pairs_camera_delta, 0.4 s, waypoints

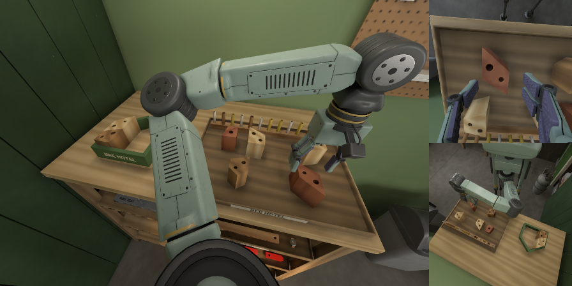R 249 54 415, 0 71 70, -99 -11 11, 76. Base. Head 2 45. Camera 451, 0 -71 -70

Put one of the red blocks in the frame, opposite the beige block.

position x=+12 y=+6 z=+1 rotation rx=+0.1 ry=+2.7 rz=+2.0
